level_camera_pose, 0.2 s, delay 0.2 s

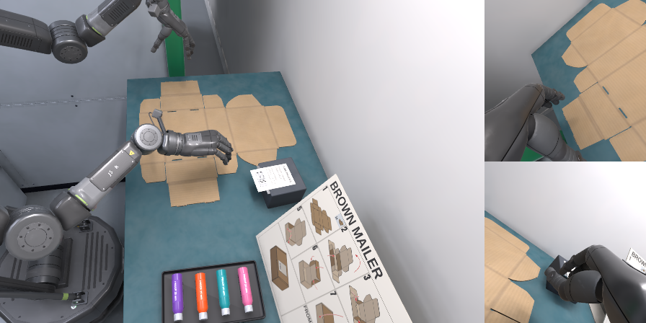R 5 704 570, 53 84 11, 82 -54 17, 0, tips 48 53 115, 22 76 129, 3 58 126, -13 59 122, -28 59 110. L -178 625 930, -25 97 -6, -94 -26 -21, 96, tips 16 11 123, 21 -106 124, 4 -106 125, -13 -107 122, -28 -104 102. Base. Camera 1671, 7 79 61, 100 -9 0
R501676392553584511582446517000t500500500i500500500m500500500r500500500l500500500 L455656483475597494406474479096t500500500i500500500m500500500r500500500l500500500 B500500500

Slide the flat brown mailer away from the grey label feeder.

Rt507501498i499494498m500496499l501498499 L455656483475597494406474479038t549391455i505464474m500459483r496469483l491486489
